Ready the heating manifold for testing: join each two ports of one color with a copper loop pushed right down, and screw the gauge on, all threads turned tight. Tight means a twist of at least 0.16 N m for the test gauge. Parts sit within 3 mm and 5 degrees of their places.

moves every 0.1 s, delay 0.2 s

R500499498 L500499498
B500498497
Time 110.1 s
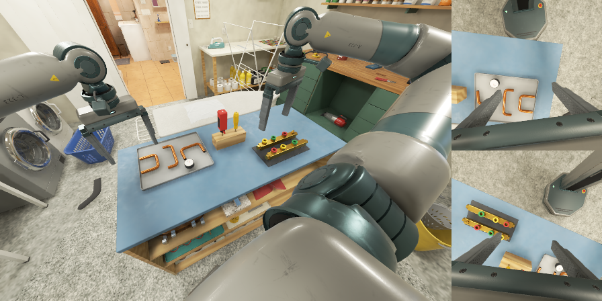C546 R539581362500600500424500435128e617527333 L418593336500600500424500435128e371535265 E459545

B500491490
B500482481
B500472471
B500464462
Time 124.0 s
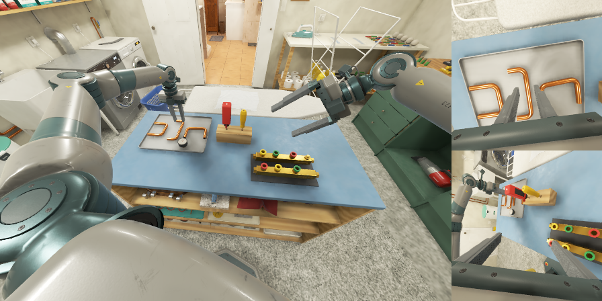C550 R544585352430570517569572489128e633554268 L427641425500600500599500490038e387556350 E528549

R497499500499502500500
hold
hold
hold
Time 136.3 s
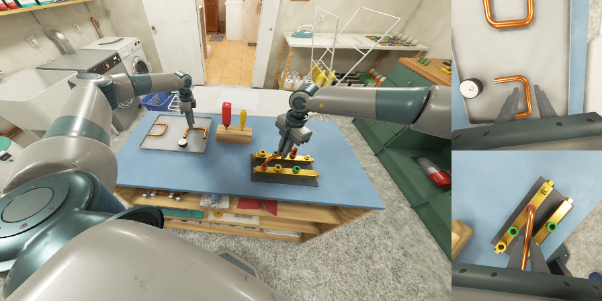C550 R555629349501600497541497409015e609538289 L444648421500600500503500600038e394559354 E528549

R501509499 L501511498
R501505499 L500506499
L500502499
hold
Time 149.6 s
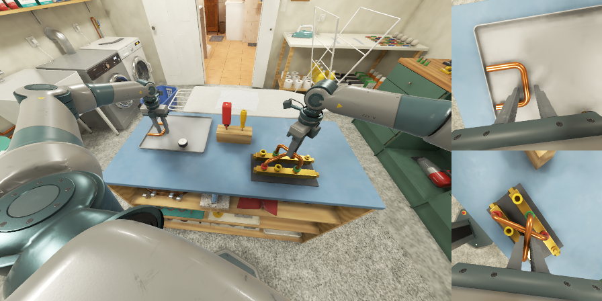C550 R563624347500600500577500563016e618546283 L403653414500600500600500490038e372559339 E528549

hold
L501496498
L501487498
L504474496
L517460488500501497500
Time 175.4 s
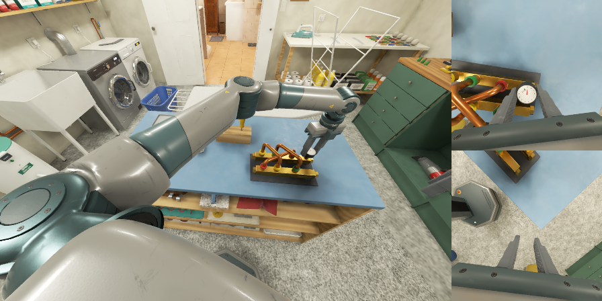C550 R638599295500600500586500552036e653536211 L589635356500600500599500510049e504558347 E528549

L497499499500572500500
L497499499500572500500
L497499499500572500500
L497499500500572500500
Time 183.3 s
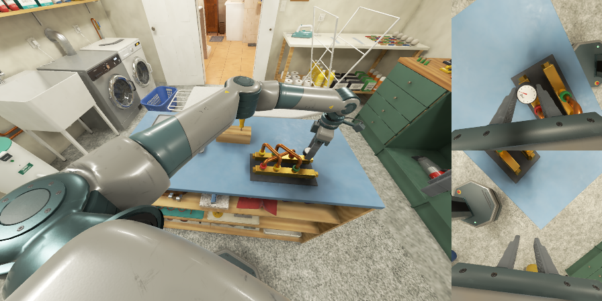C550 R638599295500600500586500552036e653536212 L589635356500600500444500417049e504558348 E528549

L497499502500571501500
L497499502500572500500
L498499502500572500500
L498499502500572500500
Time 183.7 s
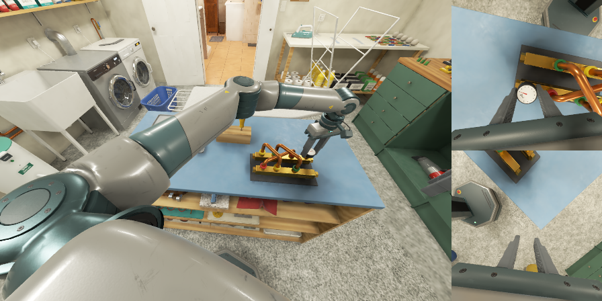C550 R638599295500600500586500552036e653536212 L589635356500600500401500486049e504559348 E528549

L498499502501571500500
L498499502501572500500
L499499502501563500500
L499499502501542500500
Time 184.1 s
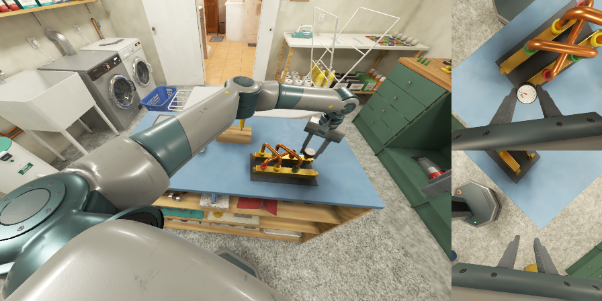C550 R638599295500600500586500552036e653536212 L589635356500600499423500564049e504559348 E528549

hold
hold
hold
hold
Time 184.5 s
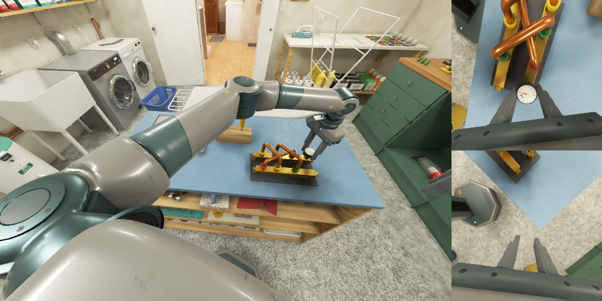C550 R638599295500600500586500552036e653536212 L589635356500600500470500595049e504559348 E528549

L499499500500500500500
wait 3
L499499500500496500513
L499499500501478500500
L499499501501457500500
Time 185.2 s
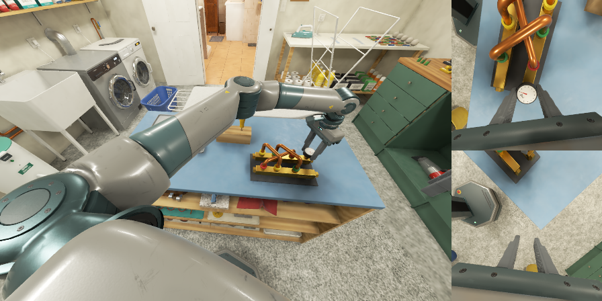C550 R638599295500600500586500552036e653536211 L589635356500600500471500596049e504558347 E528549

L499498501501441500500
L498498500500433499500
L498498500500430499500
L498499500500428500500
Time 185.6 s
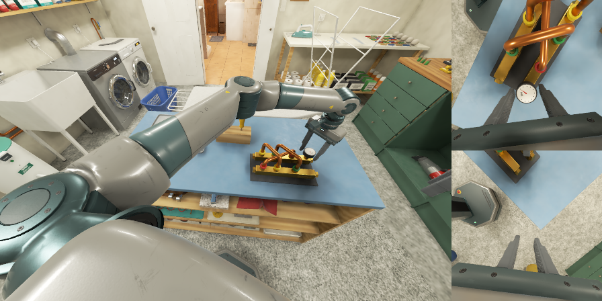C550 R638599295500600500586500552036e653536211 L589635356499600500437499578062e504558347 E528549

L499499499500428500500
L499499499500428500500
L498499499500428500500
L498499499500428499500
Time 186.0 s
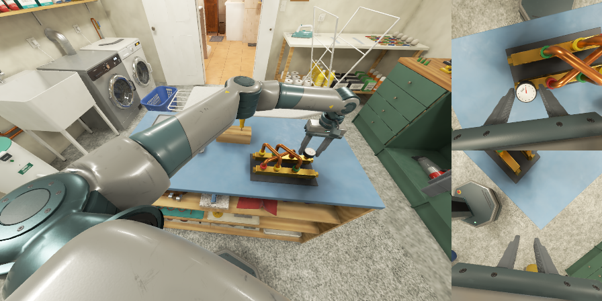C550 R638599295500600500586500552036e653536211 L589635357500600500400500507062e504558347 E528549

L498499499500428499500
L498499500500428500500
L498499500500428500500
L499499499500429500500
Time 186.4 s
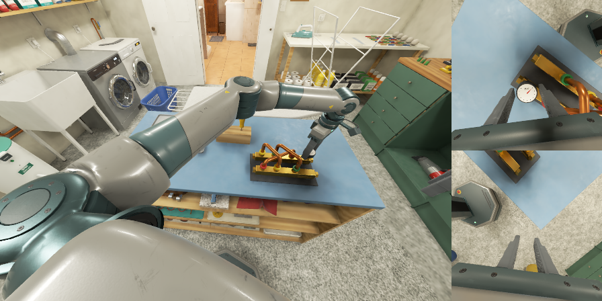C550 R638599295500600500586500552036e653536211 L589635356500600500428500430062e504559347 E528549

L499499499500429500500
L498499499500428500500
L498498499500428500500
L498498499501428500500
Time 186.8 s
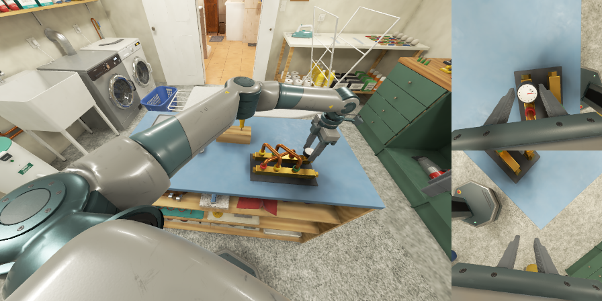C550 R638599295500600500586500552036e653536211 L589635357500600500503500400062e504559347 E528549

L498499500501428500500
L498499500501428500500
L499499499500428500500
L499499499500428500500
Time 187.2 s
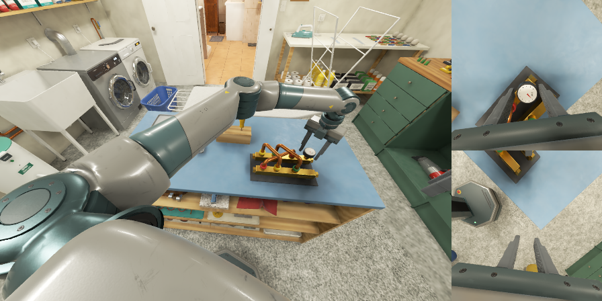C550 R638599295500600500586500552036e653536211 L589635356500600500577500436062e504559347 E528549

L498499499500428500500
L498499499500430500500
L498499500500447500500
L498499500500470500500
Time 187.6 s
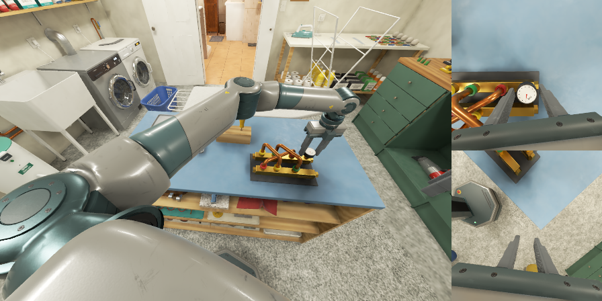C550 R638599295500600500586500552036e653536211 L589635356500600500599500514062e504559347 E528549

hold
hold
hold
hold
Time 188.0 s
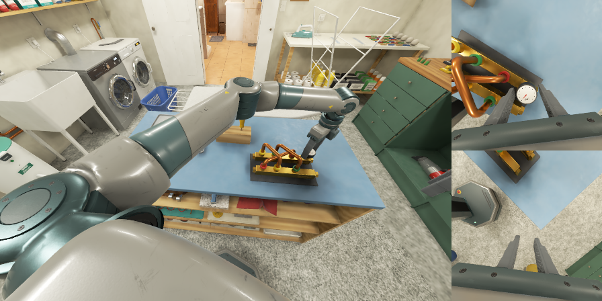C550 R638599295500600500586500552036e653536211 L589635357500600500582500557062e504559347 E528549

L499498499500500500460
L499498499500500500460
L499498499500500500460
L498499499
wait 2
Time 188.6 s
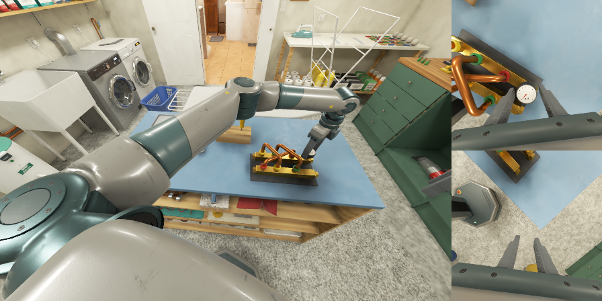C550 R638599295500600500586500552036e653536211 L589635357499600500582501557062e504559347 E528549

L499499500501500499490
L499499500500500499490
L499499500500509499490
L499499500500530499500
L499499500500551499500
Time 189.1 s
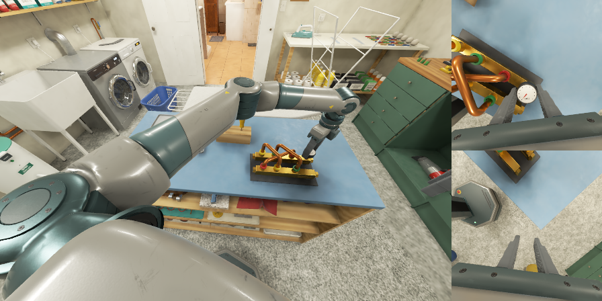C550 R638599295500600500586500552036e653536211 L589635356499600500582501557049e504559347 E528549

L498499500500565499500
L498499500500570499500
L498499500500571499500
L498499500500572499500
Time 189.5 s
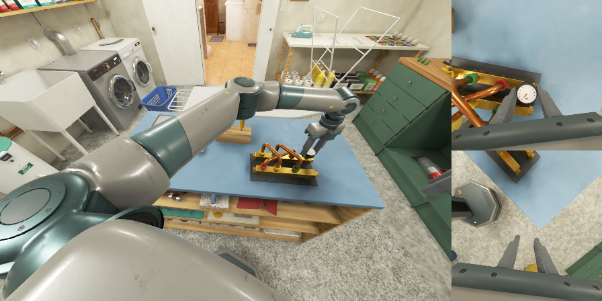C550 R638599295500600500586500552036e653536211 L589635357499600500597501524049e504559347 E528549

L498499500500572499500
L498499500499572500500
L498499500499572500500
L497499500499572500500
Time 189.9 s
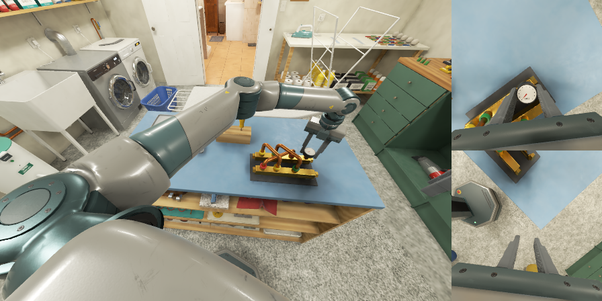C550 R638599295500600500586500552036e653536211 L589635357500600500583501444049e504559347 E528549

L497499500499572500500
L497499500499572500500
L497499500499572500500
L497499501499572500500
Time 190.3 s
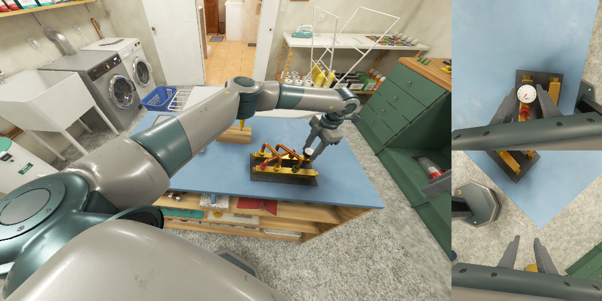C550 R638599295500600500586500552036e653536212 L589635356500600501504501400049e504559347 E528549

L497499501499571500500
L497499501500571500500
L497499501500572501500
L497499501500572501500
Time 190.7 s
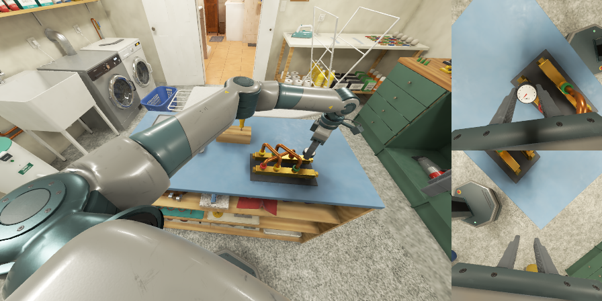C550 R638599295500600500586500552036e653536212 L589635356500600500428500430049e504559348 E528549

L498499501500572500500
L498499502500572500500
L498499502501572500500
L498499502501572500500
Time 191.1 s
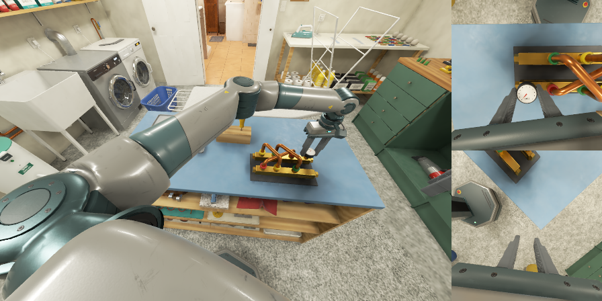C550 R638599295500600500586500552036e653536212 L589635356500600500400500507049e504559348 E528549

L498499502501571500500
L498499501501563500500
L499499501501542500500
hold
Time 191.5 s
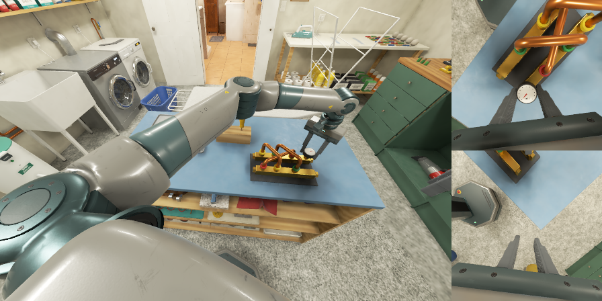C550 R638599295500600500586500552036e653536212 L589635356500600499438500579049e504559348 E528549

L499499501
hold
hold
L498499500500500500500
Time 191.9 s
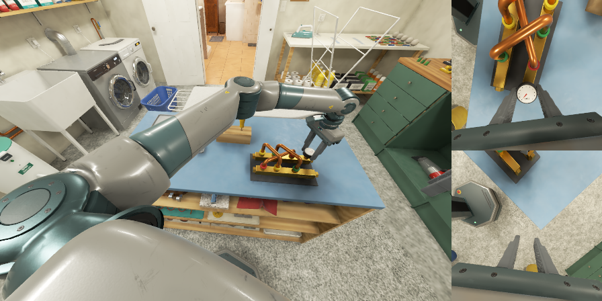C550 R638599295500600500586500552036e653536212 L589635356500600499471500596049e504559347 E528549

hold
hold
hold
L498499499500500500500
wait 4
L498499500501480500512
L499499501501460500500
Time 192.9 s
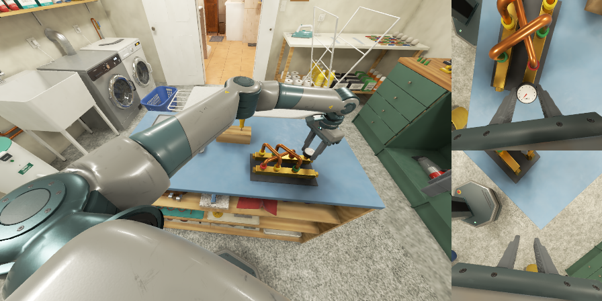C550 R638599295500600500586500552036e653536211 L589635356500600499472500596049e504559347 E528549

L499499501501443500500
L499499500500435500500
L498499500500431500500
L498499499500429499500
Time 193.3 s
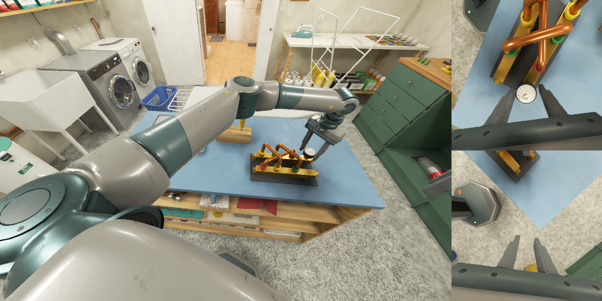C550 R638599295500600500586500552036e653536211 L589635356500600500440500580061e504559347 E528549

L498499499500428499500
L498499499500428500500
L499499499500428500500
L499499499500428500500
